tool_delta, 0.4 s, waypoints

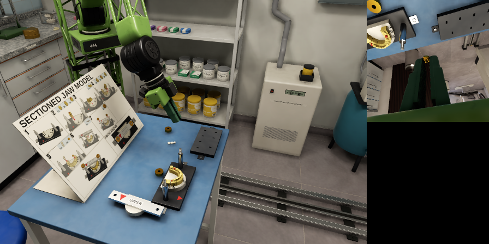R -19 490 707, 44 88 -14, 31 0 95, 9. Base. Camera 1513, 0 57 82, 100 1 0

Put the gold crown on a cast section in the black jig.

R506413567511500520491 B500500500
